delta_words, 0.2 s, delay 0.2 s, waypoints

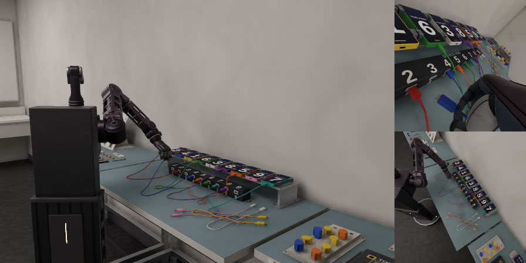R -167 458 1732, 3 100 2, 83 -1 -56, 0, tips 15 32 90, 16 44 92, 5 38 53, -9 36 47, -18 35 43. Base. Camera 569, 0 17 99, 100 -1 0

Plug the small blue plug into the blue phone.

R left 20 up 2 away 51 cw 14 open 1t502515491i503486490m500500500r500500500l501499501 B500501500
